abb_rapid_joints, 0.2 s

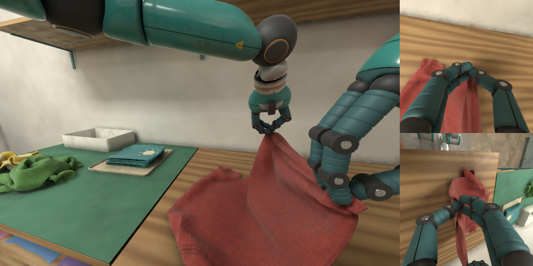R joints 107 69 -93 126 109 -48 -20, 352 -65 204, -1 44 -90, -5 90 44, 0, tips 0 -17 143, 12 -5 144, -12 -6 144. L joints 101 30 -84 81 -122 61 -2, 627 -47 205, 65 -16 -74, -2 -98 19, 0, tips 0 13 145, 12 2 145, -12 0 146. Torso joints 481. Base. Head 18 14. Camera 197 28 287, 92 29 -24, 30 -95 0
T_ROB_R: MoveAbsJ [107.2,68.5,-93.3,126.5,109.1,-48.2,-20.3], vmax, fine, tool0;
T_ROB_R: g_MoveTo 0.0;
T_ROB_R: Set_thumb [0.0,-17.0,143.2];
T_ROB_R: Set_index [11.5,-4.7,144.3];
T_ROB_R: Set_middle [-11.5,-5.5,143.7];
T_ROB_L: MoveAbsJ [100.9,30.2,-84.2,81.4,-122.5,61.5,-2.4], vmax, fine, tool0;
T_ROB_L: g_MoveTo 0.0;
T_ROB_L: Set_thumb [0.0,12.5,144.7];
T_ROB_L: Set_index [11.5,2.2,144.6];
T_ROB_L: Set_middle [-11.5,-0.5,145.8];
Set_torso [481.3];
Set_base [0.0,0.0,0.0];
Set_head [17.5,14.2];

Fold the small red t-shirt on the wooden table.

T_ROB_R: MoveAbsJ [105.4,70.1,-94.1,126.9,108.1,-48.3,-22.0], vmax, fine, tool0;
T_ROB_R: Set_thumb [0.0,2.8,134.0];
T_ROB_R: Set_index [11.5,-19.3,134.9];
T_ROB_R: Set_middle [-11.5,-19.4,135.2];
T_ROB_L: MoveAbsJ [100.2,27.5,-84.5,79.2,-123.7,60.8,-1.4], vmax, fine, tool0;
T_ROB_L: Set_thumb [0.0,-12.5,130.7];
T_ROB_L: Set_index [11.5,19.2,134.1];
T_ROB_L: Set_middle [-11.5,18.9,134.3];
